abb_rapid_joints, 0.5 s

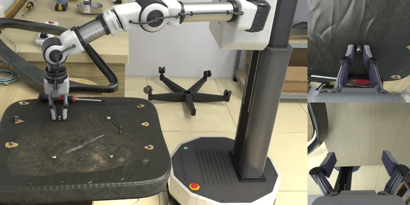R joints 127 0 67 0 -60 0, 680 -248 239, 0 0 -100, 0 -100 0, 96. L joints 99 17 33 -2 -66 78, 719 442 94, 0 -1 -100, 100 7 0, 20. Torso joints 599. Camera 516 1561 767, -8 -87 -49, -100 6 5
T_ROB_R: MoveAbsJ [126.9,0.0,67.0,-0.1,-59.7,0.1], vmax, fine, tool0;
T_ROB_R: g_MoveTo 96.0;
T_ROB_L: MoveAbsJ [99.0,17.3,32.7,-2.4,-66.0,77.7], vmax, fine, tool0;
T_ROB_L: g_MoveTo 19.9;
Set_torso [598.6];

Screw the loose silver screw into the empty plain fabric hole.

T_ROB_L: MoveAbsJ [99.9,17.2,34.4,-3.0,-64.6,140.6], vmax, fine, tool0;
